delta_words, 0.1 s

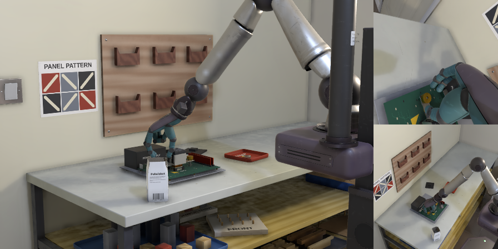R -83 363 1580, 1 100 7, -98 0 18, 35, tips 15 22 124, 24 71 126, 6 72 125, -10 40 66, -21 39 59. Base. Camera 445, 0 17 99, 100 0 0

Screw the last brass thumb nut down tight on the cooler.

R down 3 tipaway 0 close 1t500500500i500500500m500500500r500500500l500500500 B500500500
